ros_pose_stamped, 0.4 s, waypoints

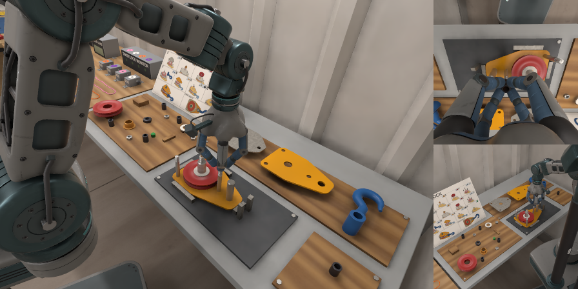R 494 -40 122, 0 -1 -100, 46 89 -1, 13, tips 0 -15 157, 16 0 157, 0 18 157, -17 0 157. Base. Camera 252 -461 540, 38 70 -60, 90 -44 5
pose: {position: {x: 0.4943, y: -0.0405, z: 0.1223}, orientation: {x: -0.234, y: -0.972, z: 0.003, w: 0.001}}
gripper: {position: 0.0135}
thumb: {thumb_x: 0.0000, thumb_y: -0.0146, thumb_z: 0.1572}
index: {index_x: 0.0160, index_y: 0.0000, index_z: 0.1567}
middle: {middle_x: 0.0000, middle_y: 0.0178, middle_z: 0.1572}
ring: {ring_x: -0.0166, ring_y: 0.0000, ring_z: 0.1571}
base: {forward: 0.0000, left: 0.0000, turn_left: 0.000}

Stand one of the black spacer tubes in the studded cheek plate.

pose: {position: {x: 0.4944, y: -0.0400, z: 0.0814}, orientation: {x: -0.234, y: -0.972, z: 0.003, w: 0.000}}
gripper: {position: 0.0000}
thumb: {thumb_x: 0.0000, thumb_y: -0.0067, thumb_z: 0.1534}
index: {index_x: 0.0051, index_y: 0.0000, index_z: 0.1509}
middle: {middle_x: 0.0000, middle_y: 0.0049, middle_z: 0.1508}
ring: {ring_x: -0.0047, ring_y: 0.0000, ring_z: 0.1511}
base: {forward: 0.0001, left: 0.0000, turn_left: 0.000}
